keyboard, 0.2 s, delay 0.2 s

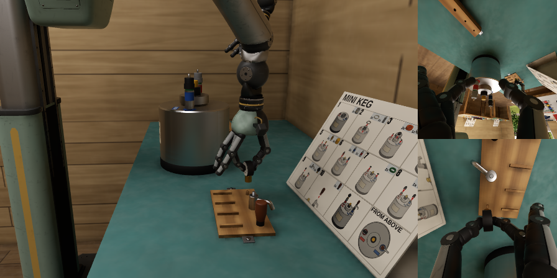R 103 298 797, -1 100 1, -97 0 -25, 9, tips 0 -14 144, 23 85 143, 0 13 146, -23 79 145. L 158 41 1298, -29 89 -34, 76 0 -65, 42, tips 0 31 145, 23 -102 129, 0 -29 147, -23 -101 131. Base. Camera 388, 0 28 96, 100 0 0

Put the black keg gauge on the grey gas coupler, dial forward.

R> d3 r33 w30 e2 x9
